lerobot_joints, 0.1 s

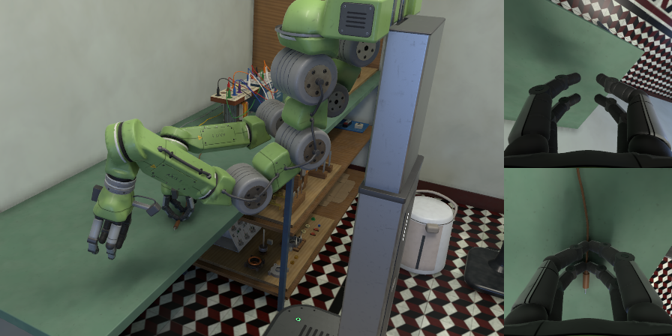R joints -55 28 34 30 126 124 -12, 419 206 19, 9 -21 -97, -92 -39 0, 0, tips 18 -4 148, 18 7 148, -18 2 146, -18 -9 146. L joints 55 -4 52 81 122 154 -6, 363 556 142, 23 12 -97, -36 93 3, 22, tips 18 19 146, 18 -19 147, -18 -19 146, -18 19 146. Torso joints 690. Base. Camera -270 1155 742, 40 -81 -44, -89 -45 3
{"right_j1.pos": -55.1, "right_j2.pos": 28.5, "right_j3.pos": 34.4, "right_j4.pos": 30.3, "right_j5.pos": 125.6, "right_j6.pos": 124.1, "right_j7.pos": -12.1, "right_grip.pos": 0, "right_thumb_x.pos": 18.4, "right_thumb_y.pos": -3.8, "right_thumb_z.pos": 147.6, "right_index_x.pos": 18.4, "right_index_y.pos": 7.0, "right_index_z.pos": 148.3, "right_middle_x.pos": -18.4, "right_middle_y.pos": 2.5, "right_middle_z.pos": 146.0, "right_ring_x.pos": -18.4, "right_ring_y.pos": -9.1, "right_ring_z.pos": 146.1, "left_j1.pos": 55.4, "left_j2.pos": -4.4, "left_j3.pos": 52.1, "left_j4.pos": 81.2, "left_j5.pos": 121.9, "left_j6.pos": 154.4, "left_j7.pos": -6.0, "left_grip.pos": 17, "left_thumb_x.pos": 18.2, "left_thumb_y.pos": 19.2, "left_thumb_z.pos": 146.3, "left_index_x.pos": 18.4, "left_index_y.pos": -18.8, "left_index_z.pos": 146.6, "left_middle_x.pos": -18.4, "left_middle_y.pos": -19.3, "left_middle_z.pos": 146.4, "left_ring_x.pos": -18.4, "left_ring_y.pos": 18.8, "left_ring_z.pos": 146.2, "t1.pos": 690.4, "forward.pos": 0.0, "left.pos": 0.0, "turn_left.pos": 0.0}

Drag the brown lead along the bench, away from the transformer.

{"right_j1.pos": -56.9, "right_j2.pos": 32.6, "right_j3.pos": 30.2, "right_j4.pos": 29.1, "right_j5.pos": 127.8, "right_j6.pos": 122.1, "right_j7.pos": -8.7, "right_grip.pos": 0, "right_thumb_x.pos": 18.4, "right_thumb_y.pos": 3.7, "right_thumb_z.pos": 143.7, "right_index_x.pos": 18.4, "right_index_y.pos": -5.5, "right_index_z.pos": 142.3, "right_middle_x.pos": -18.4, "right_middle_y.pos": -5.6, "right_middle_z.pos": 142.2, "right_ring_x.pos": -18.4, "right_ring_y.pos": -0.6, "right_ring_z.pos": 142.6, "left_j1.pos": 55.4, "left_j2.pos": -4.4, "left_j3.pos": 52.1, "left_j4.pos": 81.1, "left_j5.pos": 121.9, "left_j6.pos": 154.4, "left_j7.pos": -6.0, "left_grip.pos": 17, "left_thumb_x.pos": 18.2, "left_thumb_y.pos": 18.7, "left_thumb_z.pos": 146.3, "left_index_x.pos": 18.4, "left_index_y.pos": -18.9, "left_index_z.pos": 146.6, "left_middle_x.pos": -18.4, "left_middle_y.pos": -18.9, "left_middle_z.pos": 146.3, "left_ring_x.pos": -18.4, "left_ring_y.pos": 18.9, "left_ring_z.pos": 146.2, "t1.pos": 690.1, "forward.pos": -0.1, "left.pos": 0.0, "turn_left.pos": 0.0}
